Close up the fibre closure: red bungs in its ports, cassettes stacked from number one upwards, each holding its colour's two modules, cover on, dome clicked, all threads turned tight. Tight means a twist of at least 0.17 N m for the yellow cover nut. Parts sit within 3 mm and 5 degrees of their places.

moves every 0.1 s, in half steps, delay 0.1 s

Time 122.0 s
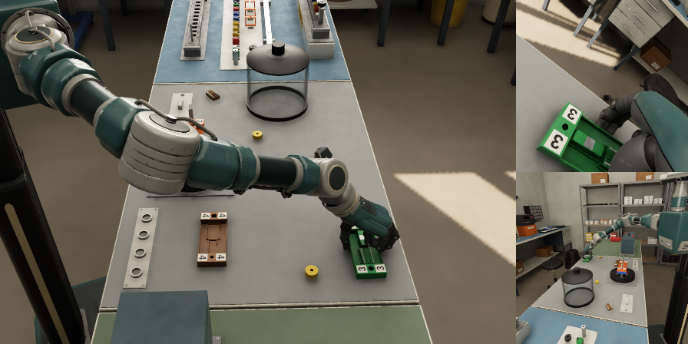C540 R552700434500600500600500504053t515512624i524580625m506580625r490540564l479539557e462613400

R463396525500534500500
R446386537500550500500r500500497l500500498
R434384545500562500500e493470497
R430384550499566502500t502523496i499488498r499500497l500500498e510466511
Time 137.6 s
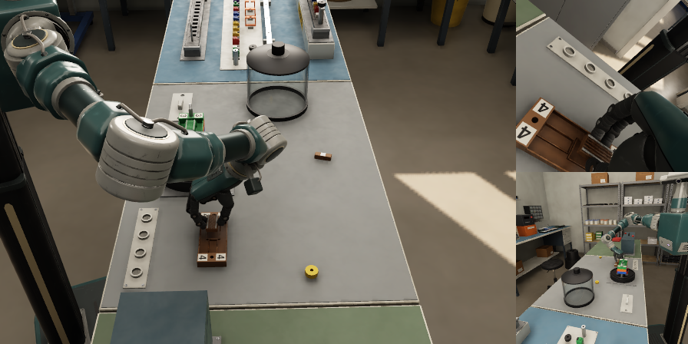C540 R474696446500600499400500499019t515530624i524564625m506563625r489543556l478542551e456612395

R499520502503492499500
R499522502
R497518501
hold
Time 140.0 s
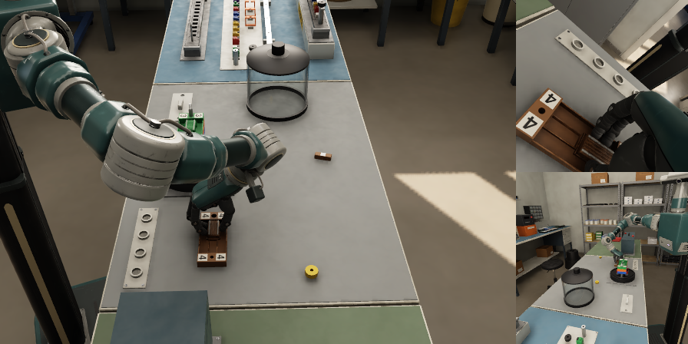C540 R474701446500600501400500495023t515527624i523566625m507564624r489543556l478542551e458613396

R499472502500502500500t500498500
R507462510500510500500m500501500r500499502l500499501
R519464522500518500500i500501500r501496504l501498505
R540478544500536500500t500501500m500501500r500499505l500499503
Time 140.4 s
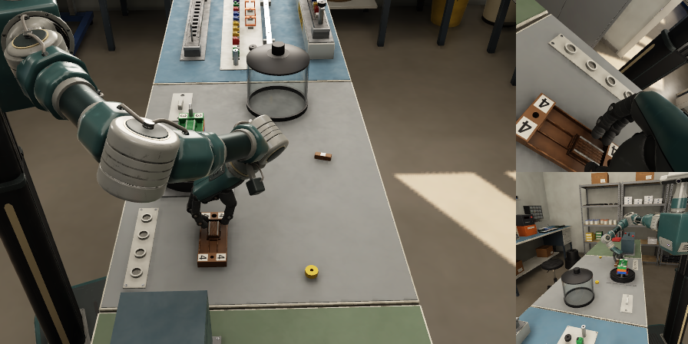C540 R476695448500600501400500500026t514525624i523566625m507566625r490542557l478541552e456612395

R562490563500552500500r500499503l501498505
R574498575500562500500r500501504l501499504
R579500579500568500500
R578498581500570500500r500501503e539496541
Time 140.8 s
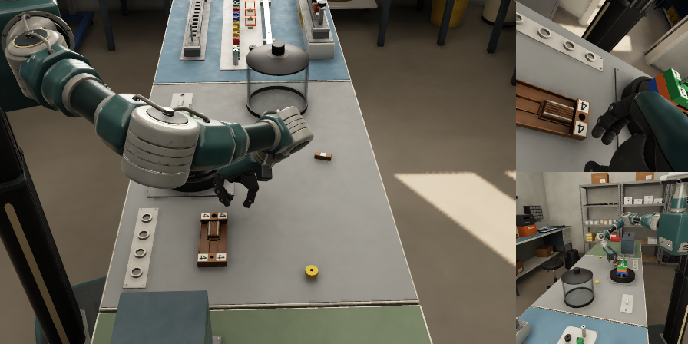C540 R489693461500600500407500537026t515526624i523567625m507567625r490541562l479539558e463611401

R578498581500570500500r500500502l500500502
R580498582501570498500
R580500580501570498500r500499501
R580500580501570498500r500499501
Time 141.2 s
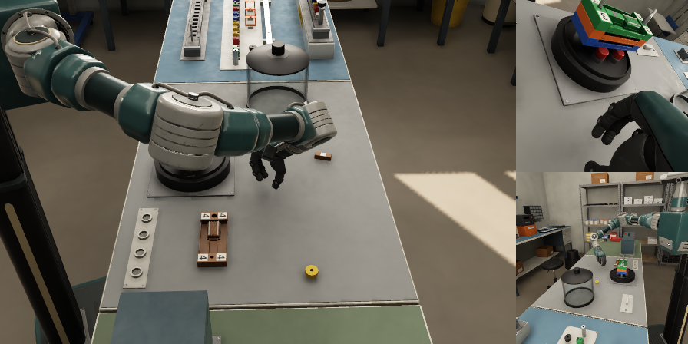C540 R506693478499600500437500578026t515526624i523567625m507567625r490541565l478539560e471611410

R580500580501570498500
R580498582501570498500
R578498581499570497500
R577498578499568497500
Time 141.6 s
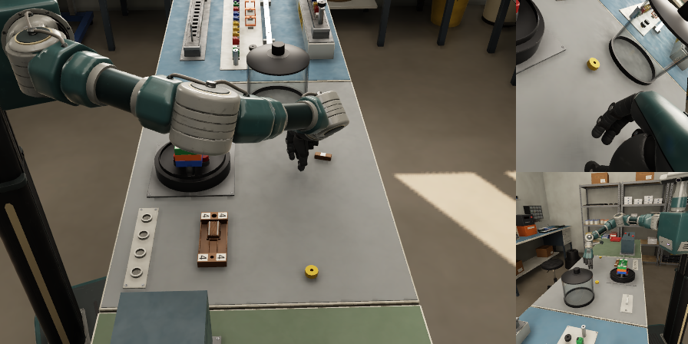C540 R524693495499600500483500599026t515526624i523567625m507567625r490540566l478539560e477612419

R571498571499562497500
R552498554501548498500
R533498534501532498500e512482536
R513500515e509490524
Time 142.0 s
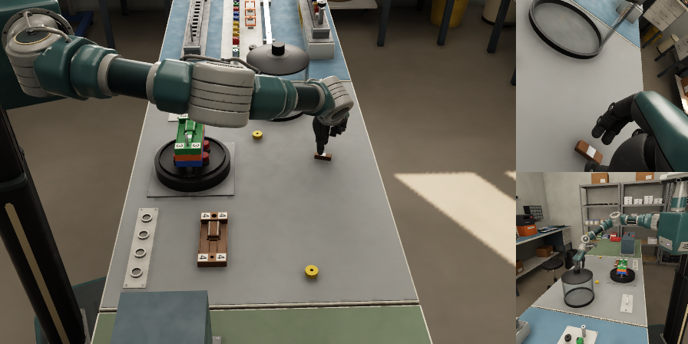C540 R537693508499600500523500597026t515526624i523567625m507567625r490540566l478539560e483609431

R502498505499504497500e503500508
Re500506500
hold
hold
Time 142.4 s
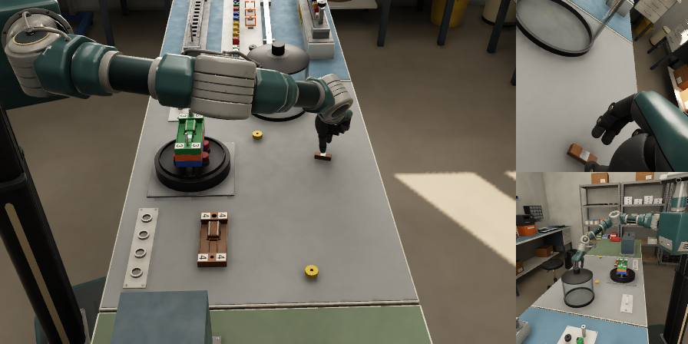C540 R539693509500600500527500596026t515526624i523567625m507567625r490540566l478539560e483608433

hold
hold
hold
R495498502
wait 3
R497506501500502500500
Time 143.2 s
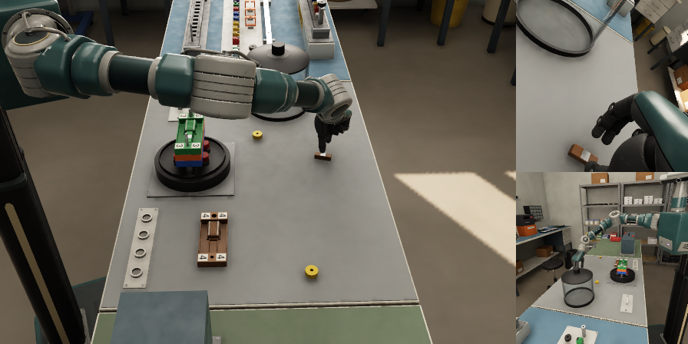C540 R538693509500600500526500596026t515526624i523567625m507567625r490540566l478539560e483607433

R499516502t500503500i500498500m500498500
R497530501500502500500t500505500i500496500m500496500
R497536501
R497532501t500504500i500496500m500496500
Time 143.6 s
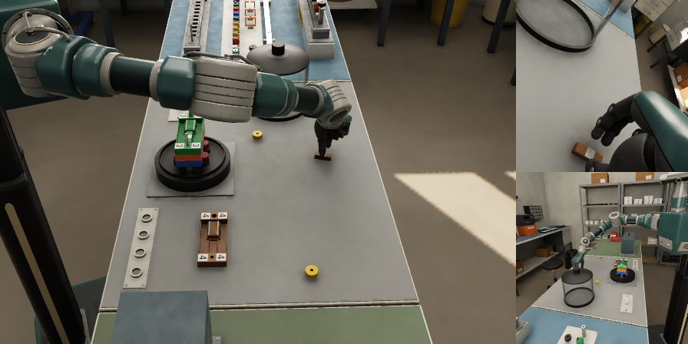C540 R538697509499600500528500596020t515530624i523565625m507565625r490540566l478539560e484609434

R497522501t500504500i500496500m500496500
R497510501t500504500i500496500m500496500
Rt500504500i500496500m500496500
Rt500499500i500496500m500496500
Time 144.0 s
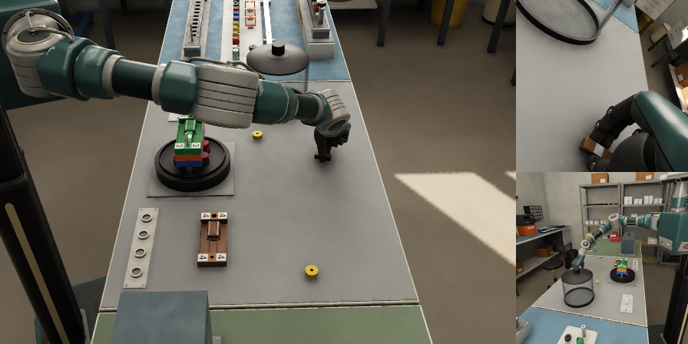C540 R539701509500600500528500596012t515533625i524560625m507560625r490540566l478539560e484613435

Rt501504498i500499499m500499499
R497498501t501512496i499497498m499497498r500500498l501500498
R497484501t502519494i499495498m499495497r500500497
R495468498500498500500i499493498m499493497r500500497l501500497
R484450486500490500500t502515495r500500497
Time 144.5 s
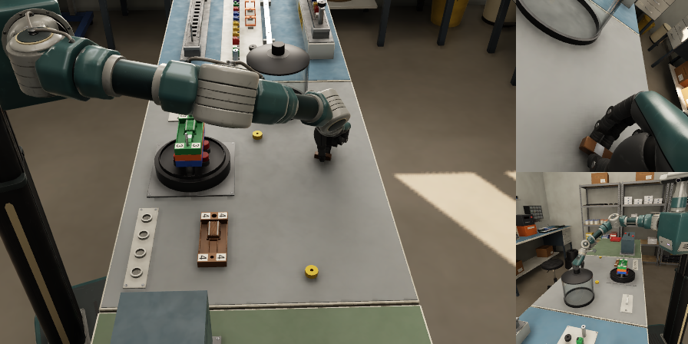C540 R539701509499600500528500596010t515535624i524560625m506560625r490540564l479539558e484612435

R470444469500478500500i498491497r500500497l501500497
R450458445500460500500r500500497
R430480425500444500500r500500497l500500498
R420496414500436500500t501514495r500501497l500500498
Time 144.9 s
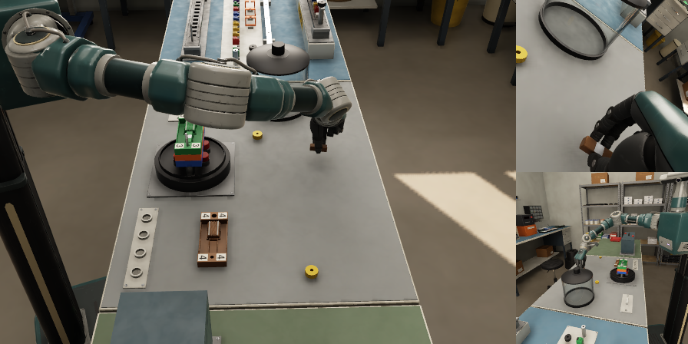C540 R533691503500600500512500599009t515536624i523560625m506560625r490540560l479539555e481608426

R417500410500434500500
R415500410499432502500r500501498l500501498
R415500410499430502500
R416500408499430502500
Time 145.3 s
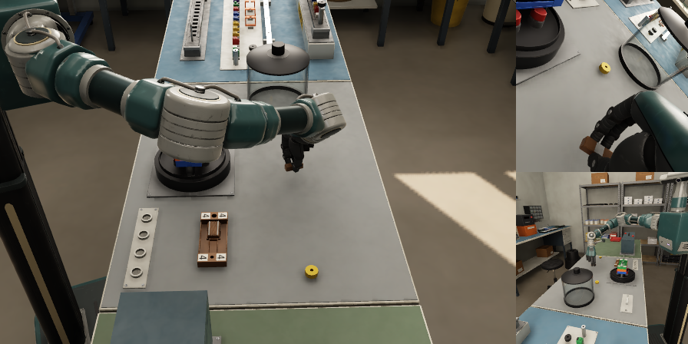C540 R517690484501600500465500594009t515536624i523560625m506560625r491541558l479540553e472611412

R414500407499432502500i499492497r499501499l500501499
R414500407497432501500
R416500408497432501500
R416502408497432501500r500502499l500501499
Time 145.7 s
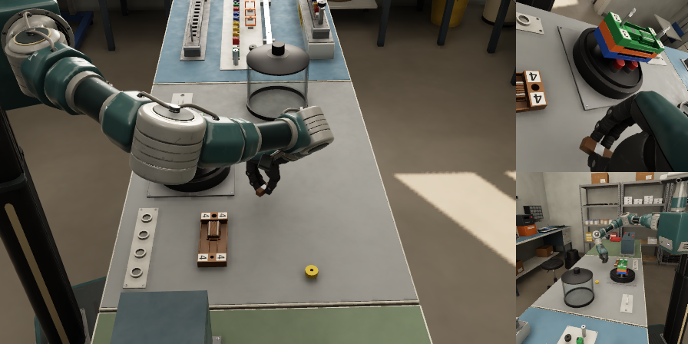C540 R499690464501600500425501566009t515536624i523560625m506560625r490542556l478541552e464611402

R416502408499432502500
R419508411498434504500e454498462
R426514421497440503500e457500468
R443522442497454501500e469504477
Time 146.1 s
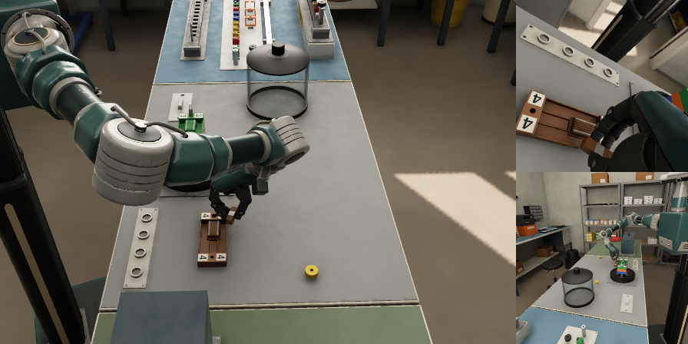C540 R483691444501600501403501523009t515536624i523560625m506560625r490543556l478542551e453612393

R463526461497470501500e482506487
R482518481497486501500
hold
R497500501500500500500
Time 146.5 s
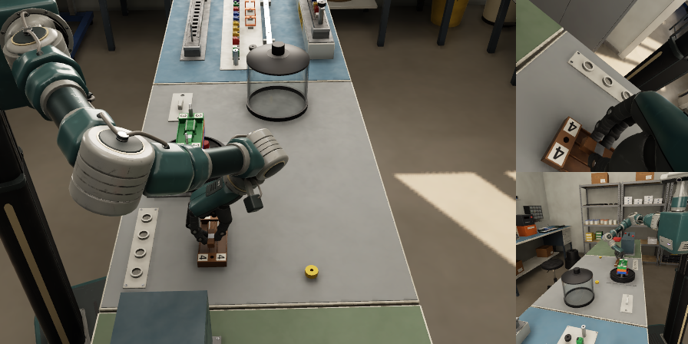C540 R474696435500600500400500499009t515536624i523560625m506560625r490543555l478542551e448612389

hold
hold
R497510501499498502500
R500520500499496502500
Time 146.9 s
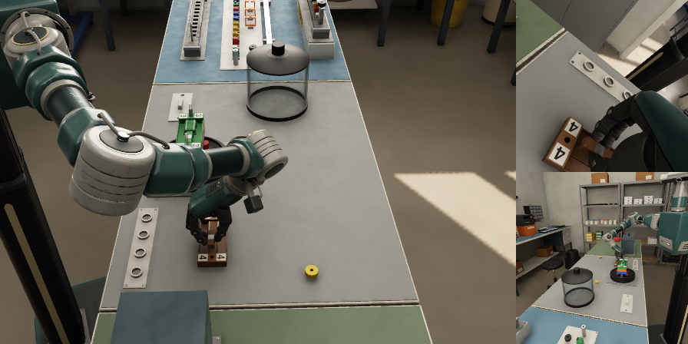C540 R474696435500600500400500499009t515536624i523560625m506560625r490543555l478542551e448612389

R502524501499498502500
R500522500
hold
R497504501
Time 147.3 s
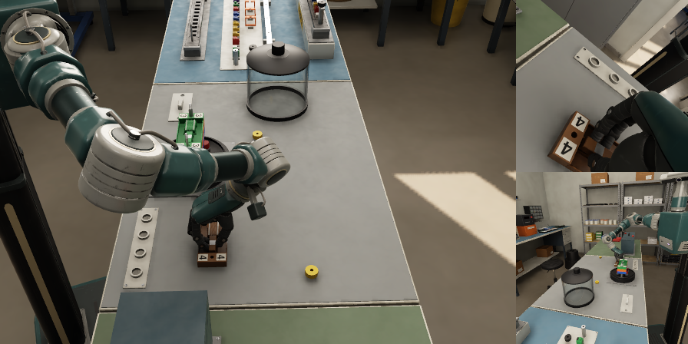C540 R475701435499600499400499497009t515536624i523560625m506560625r490543555l478542551e451613391

R497502501
hold
Rt500511497i499494498m500495498
Rt500504499i500498499m500498499
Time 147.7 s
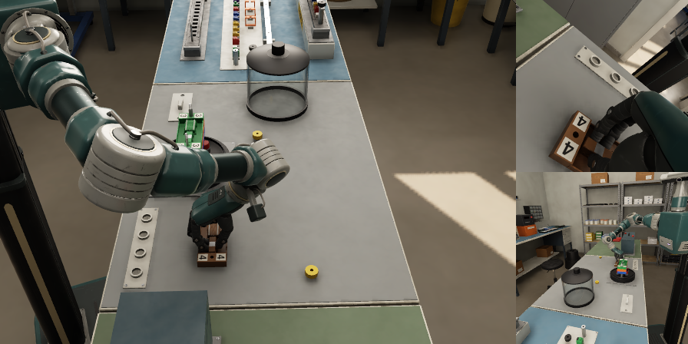C540 R475701435499600499400499497009t515535624i523559625m506559624r490543555l478542551e451613391

Rt500499500i500501500m500501500
Rt500499500i500502500
Rt500499500i500502500m500502500
R497500501t500498500i500502500m500502500
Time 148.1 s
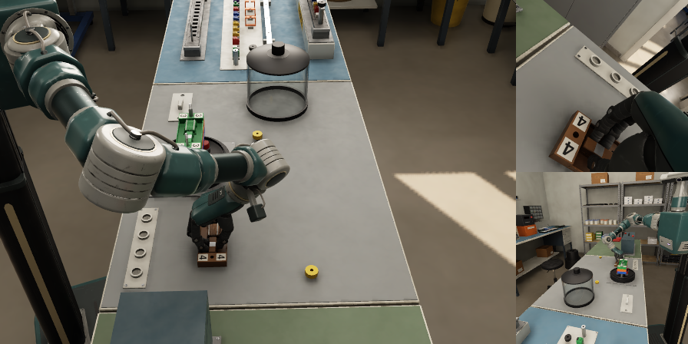C540 R475701435499600499400499497012t514534624i523561625m506561625r490543555l478542551e451613391

hold
Ri500499500
R497498501i500499500
R497490501t501498500
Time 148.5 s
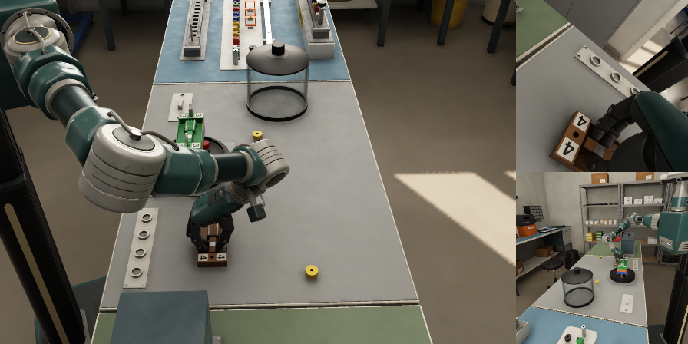C540 R475701435499600499400499498015t514533624i523562625m506562625r490543555l478542551e451613391

R497478501t501496500i500502500m500502500
R498466505t500491500i500509500m500508500r500498504l500498503
R497462512t500486501i500515501m500514501l500499503
R497474521501502498500t500483501i500518501m500517501r500498507l501498506
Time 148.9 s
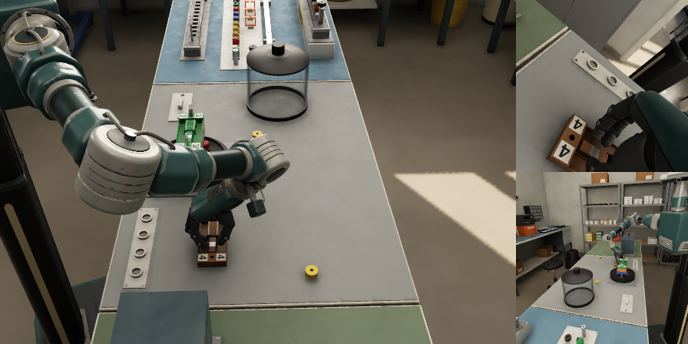C540 R475697435499600499400499498022t515528624i523565625m506565625r490543556l478542551e450613390

R498488525t500482500i500518500m500518500r500499504l501500504
Rt500486500i500513500m500513500l500500503
R497498507r500500502l500500502
Rr500500502
